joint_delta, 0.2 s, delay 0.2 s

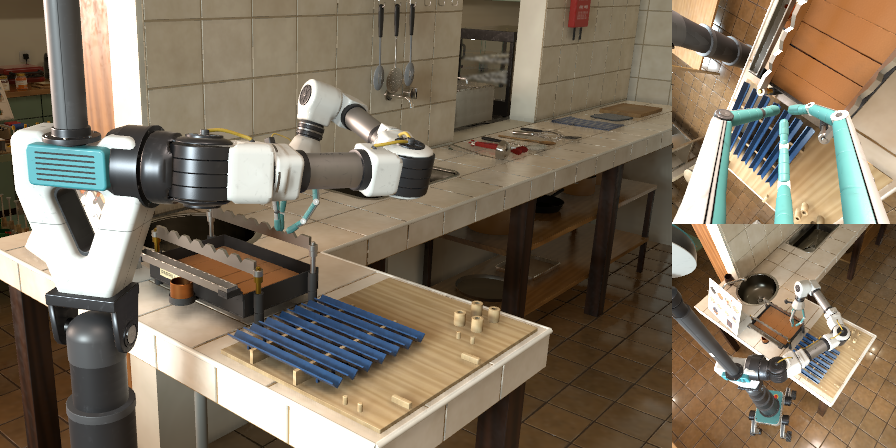R joints 81 55 -74 92 -74 107 -110, 438 -224 213, -32 19 -93, 81 -46 -37, 15, tips 0 -14 199, 12 7 200, -12 7 199. Torso joints 469. Base. Camera -1115 -669 743, 93 20 -31, 21 -98 2

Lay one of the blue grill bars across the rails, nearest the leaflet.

R554572393356555563301501t500500500i500501500m500500500 T498 B500500500
